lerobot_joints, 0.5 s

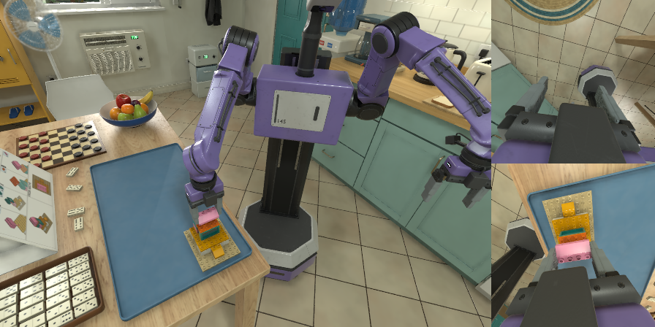R joints 142 -10 -7 95 32 -58 -36, 537 -240 131, 0 0 -100, 66 -75 0, 62. L joints 156 -12 -36 106 46 -73 -23, 442 407 240, 0 0 -100, 0 -100 0, 94. Torso joints 663. Base. Camera 1012 -56 720, -78 -12 -62, -18 98 3
{"right_j1.pos": 142.3, "right_j2.pos": -10.0, "right_j3.pos": -7.1, "right_j4.pos": 94.6, "right_j5.pos": 31.7, "right_j6.pos": -57.9, "right_j7.pos": -36.1, "right_grip.pos": 66, "left_j1.pos": 156.1, "left_j2.pos": -11.6, "left_j3.pos": -35.8, "left_j4.pos": 106.4, "left_j5.pos": 46.3, "left_j6.pos": -73.3, "left_j7.pos": -22.9, "left_grip.pos": 100, "t1.pos": 662.7, "forward.pos": 0.0, "left.pos": 0.0, "turn_left.pos": 0.0}

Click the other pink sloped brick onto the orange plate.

{"right_j1.pos": 140.1, "right_j2.pos": -10.0, "right_j3.pos": -7.0, "right_j4.pos": 94.5, "right_j5.pos": 31.3, "right_j6.pos": -55.4, "right_j7.pos": -36.9, "right_grip.pos": 55, "left_j1.pos": 156.1, "left_j2.pos": -11.6, "left_j3.pos": -35.8, "left_j4.pos": 106.4, "left_j5.pos": 46.3, "left_j6.pos": -73.3, "left_j7.pos": -22.9, "left_grip.pos": 100, "t1.pos": 662.7, "forward.pos": 0.0, "left.pos": 0.0, "turn_left.pos": 0.0}
